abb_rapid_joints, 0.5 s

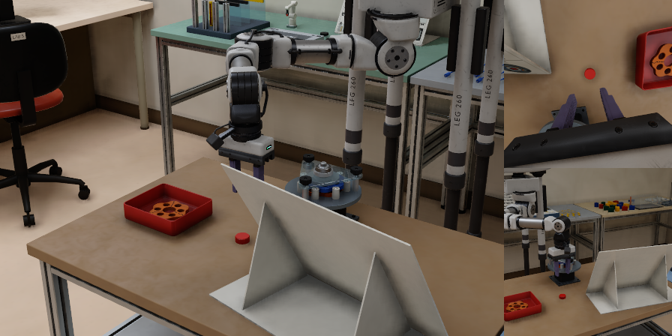R joints 49 94 -87 86 -86 93 -143, 808 -59 903, 0 1 -100, 1 -100 -1, 44. Torso joints 598. Base. Camera 2000 778 1591, -75 -52 -40, -56 83 -1
MoveAbsJ [49.4,93.7,-87.0,86.2,-85.9,93.1,-143.5], vmax, fine, tool0;
g_MoveTo 43.8;
Set_torso [598.4];
Set_base [0.0,0.0,0.0];

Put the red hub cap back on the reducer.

MoveAbsJ [48.5,87.7,-93.0,83.5,-91.8,86.4,-145.4], vmax, fine, tool0;
Set_base [-0.1,-0.1,0.0];
